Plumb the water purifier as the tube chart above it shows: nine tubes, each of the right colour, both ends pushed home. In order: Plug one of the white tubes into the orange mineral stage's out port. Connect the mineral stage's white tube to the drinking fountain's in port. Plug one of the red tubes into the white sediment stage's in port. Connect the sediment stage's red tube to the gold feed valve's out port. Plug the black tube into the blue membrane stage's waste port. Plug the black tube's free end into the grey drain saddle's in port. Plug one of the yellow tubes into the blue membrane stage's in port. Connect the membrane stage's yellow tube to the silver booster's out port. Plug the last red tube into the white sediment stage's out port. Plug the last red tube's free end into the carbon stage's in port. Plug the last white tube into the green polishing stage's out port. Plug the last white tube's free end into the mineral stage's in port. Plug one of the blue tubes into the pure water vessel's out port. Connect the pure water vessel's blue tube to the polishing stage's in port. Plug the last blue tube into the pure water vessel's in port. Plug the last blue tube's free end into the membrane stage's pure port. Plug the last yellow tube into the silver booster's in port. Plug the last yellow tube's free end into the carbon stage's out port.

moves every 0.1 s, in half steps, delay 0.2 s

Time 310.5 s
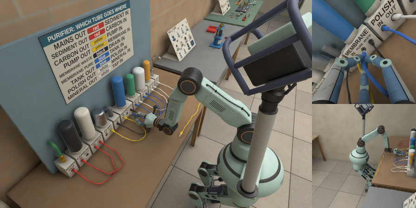C543 R467727468417518553527596508003t500490647i507507646m493505646e537630431

R494502504502500502500
R490504507504500504500
R488506507504500506500
R488506507504500506500
R492504504
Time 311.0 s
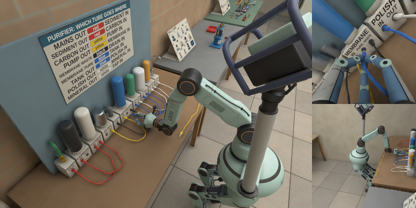C543 R465728469417516553525596510003t500490647i507507646m493505646e536633432

hold
hold
hold
R496502502
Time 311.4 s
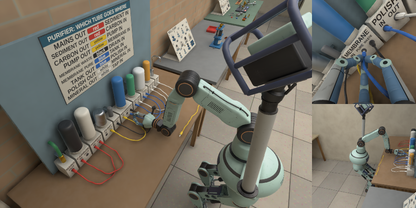C543 R464728469416514553523597511003t500490647i507507646m493505646e535634432

R490502505
R488502505498500500500
R490504505498500498500
R488506507496500494500
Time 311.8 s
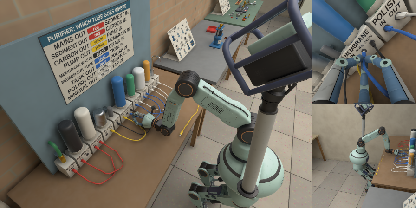C543 R463729470416514553523597510003t500490647i507507646m493505646e535635432

R485508509495500490500
R483504509
R479502511t500509496
R475500515t500514493
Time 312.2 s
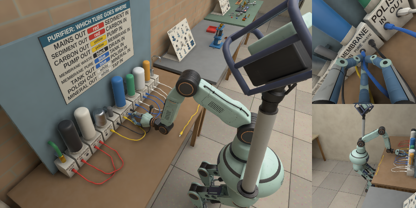C543 R460730471417520552528596508003t500490647i507507646m494505646e535634432

R475500517t500519490i495492497
R475500517t500522487i492487495m504494498
R475500517t500523486i493483495m506490497
R477500515t500525484i495481495m508486495
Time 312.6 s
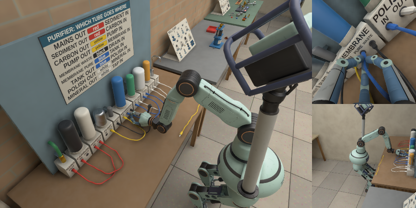C543 R458730473417520552528596508003t500492647i507509646m493507646e535634433

Rt500525483m508483493
R488500507t500526481m509481490
R498500504
R504500500t500504498i496491498m506502497
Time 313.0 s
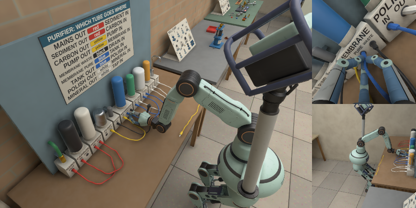C543 R457730473417520552528596508002t500493646i507509646m492504647e535634433

R510500497500502500500i494488497
R508500496t500504498i496492498m505505499
Ri497493498m505504499
hold
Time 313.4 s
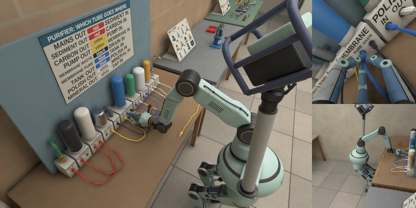C543 R459730472417520553528596507003t500491647i506508647m491499646e535634433

hold
Rt500490498i510501500m495509500
Rt500489499
Rt500486501i510501500m493509501
Rt500481502i506502500m493506501
Rt500481501i504502500
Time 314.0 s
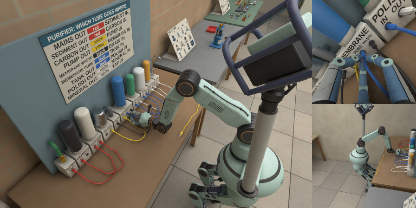C543 R459730472418520553528596507012t500484646i512508646m489504645e535634432

Rt500481500
Rt500480499
hold
hold
